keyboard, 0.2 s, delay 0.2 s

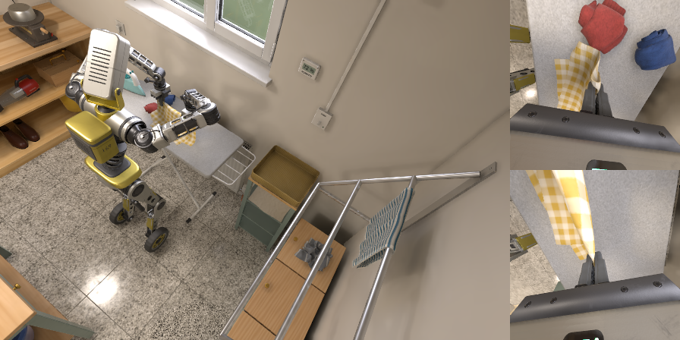R -167 1201 1163, -1 100 -1, 57 1 82, 2. L -360 1200 1296, 0 100 0, 58 0 82, 3. Base. Camera 2195, 14 80 58, 98 -18 0

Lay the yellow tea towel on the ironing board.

R> d11 f13 w6 k1 L> d11 f13 w5 k1
